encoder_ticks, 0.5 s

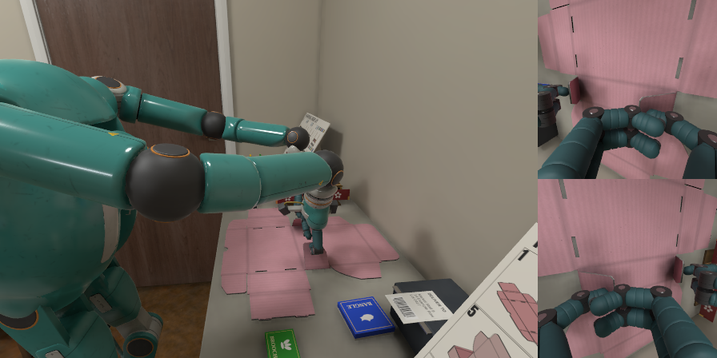R joints 78 34 -67 60 99 -67 -55, 577 -52 53, 0 43 -90, 0 90 43, 0, tips 0 -31 129, 12 -22 97, -12 -22 97. L joints 74 30 -57 57 90 -73 -56, 579 48 51, -1 -42 -91, 1 91 -42, 0, tips 0 31 129, 12 21 97, -12 21 97. Torso joints 481. Base. Camera 430 -646 425, 8 94 -33, 100 -9 -2
2933,2436,1280,2727,3169,1288,1421,0,0,-31,129,12,-22,97,-12,-22,97,2889,2394,1399,2700,3069,1219,1409,0,0,31,129,12,21,97,-12,21,97,481,0,0,2048

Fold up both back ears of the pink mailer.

2903,2390,1288,2673,3166,1320,1383,0,0,-31,130,12,-22,97,-12,-22,97,2865,2348,1405,2640,3068,1254,1365,0,0,31,130,12,22,97,-12,22,97,482,0,0,2048
